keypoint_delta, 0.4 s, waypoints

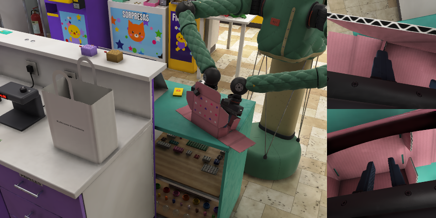R 242 928 1472, 0 100 0, -61 0 79, 28. L 303 920 1330, -30 93 -23, -61 0 79, 0. Base. Camera 996, 0 53 85, 100 0 0

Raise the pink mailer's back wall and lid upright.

R497472570485499523518499480 L499504501 B500500500
